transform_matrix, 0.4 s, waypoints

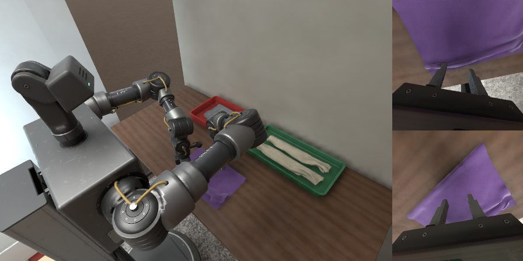R 529 -63 899, 2 0 -100, -45 -89 -1, 46. L 383 29 911, 4 0 -100, -45 -89 -2, 50. Base. Camera 54 -508 1755, 45 58 -68, 73 -67 -9
right matrix: 0.894 -0.448 0.015 0.529 -0.448 -0.894 0.003 -0.063 0.013 -0.009 -1.000 0.899; gripper: 0.046
left matrix: 0.891 -0.453 0.040 0.383 -0.453 -0.892 -0.002 0.029 0.037 -0.016 -0.999 0.911; gripper: 0.050
base: 0.000 0.000 0.000

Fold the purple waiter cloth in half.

right matrix: 0.999 0.043 -0.001 0.566 0.043 -0.999 0.003 -0.015 -0.001 -0.003 -1.000 0.867
left matrix: 0.998 0.043 0.036 0.389 0.043 -0.999 -0.004 -0.022 0.036 0.005 -0.999 0.897
